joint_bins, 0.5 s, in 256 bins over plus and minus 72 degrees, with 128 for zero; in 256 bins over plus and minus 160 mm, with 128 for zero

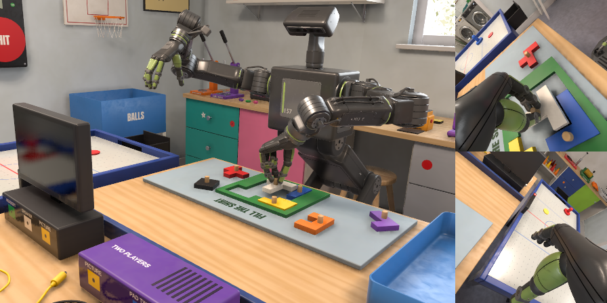R joints 104 49 -67 98 -104 98 -135, 515 -237 262, 0 0 -100, 100 0 0, 96, tips 15 -12 123, 21 106 124, 4 106 125, -13 107 122, -28 104 102. L joints 95 48 -94 78 127 -74 -68, 514 213 60, 0 -1 -100, 3 100 -1, 4, tips 15 -36 125, 24 -54 125, 6 -58 126, -10 -41 62, -22 -39 56. Torso joints 237. Base. Camera 1426 848 436, -72 -64 -27, -67 74 4

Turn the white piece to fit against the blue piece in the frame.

128 128 128 128 128 128 128 255 128 128 128 128 128 128 128 128 128 128 128 128 128 128 128 126 129 128 129 127 130 127 0 128 128 128 128 128 128 128 128 128 128 128 128 128 128 128 128 128 128 128
